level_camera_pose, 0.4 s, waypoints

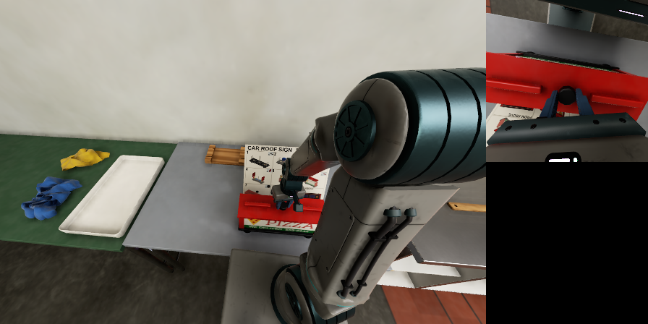R 164 602 325, 0 100 0, -99 0 -16, 33. Base. Camera 782, 0 73 69, 100 0 0
R541651331500600500401500484033 B500500500

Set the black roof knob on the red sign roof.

R541651331500600500401500484048
